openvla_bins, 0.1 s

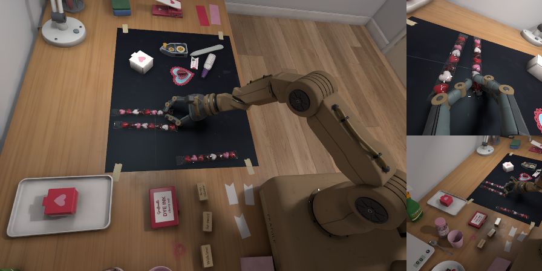R -106 -69 722, -94 14 31, -10 -99 13, 8, tips 0 -11 121, 10 6 121, -10 18 124. Camera 625, 17 -47 -87

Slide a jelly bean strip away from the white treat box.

129 127 129 127 130 133 0 128 128 128 128 128 128 128 128 128
